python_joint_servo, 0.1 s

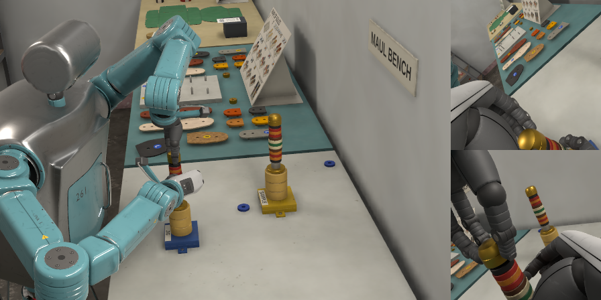R joints 87 47 -84 127 98 -22 54, 380 35 169, -54 74 -41, 81 59 0, 15, tips 15 26 124, 15 67 125, 6 45 63. L joints 139 0 -102 91 137 -115 -164, 378 40 234, -1 0 -100, 35 -94 0, 24, tips 15 -26 124, 21 -65 126, 4 -65 125. Torso joints 194. Base. Camera 844 -1277 902, -23 87 -43, 97 23 -5
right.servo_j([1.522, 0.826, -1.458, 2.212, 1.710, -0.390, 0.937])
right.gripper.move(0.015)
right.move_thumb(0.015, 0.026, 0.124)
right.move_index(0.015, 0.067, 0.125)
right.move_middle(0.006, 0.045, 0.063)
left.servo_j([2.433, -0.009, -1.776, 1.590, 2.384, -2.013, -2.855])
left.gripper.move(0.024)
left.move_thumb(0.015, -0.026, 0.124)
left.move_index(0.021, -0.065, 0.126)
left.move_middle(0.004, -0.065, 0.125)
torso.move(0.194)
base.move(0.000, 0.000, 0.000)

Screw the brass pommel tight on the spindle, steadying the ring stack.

right.gripper.move(0.000)
right.move_thumb(0.016, 0.043, 0.119)
right.move_index(0.018, 0.051, 0.120)
left.servo_j([2.435, -0.003, -1.774, 1.592, 2.381, -2.007, -2.848])
left.gripper.move(0.011)
left.move_thumb(0.015, -0.025, 0.124)
left.move_index(0.020, -0.065, 0.126)
left.move_middle(0.004, -0.066, 0.125)
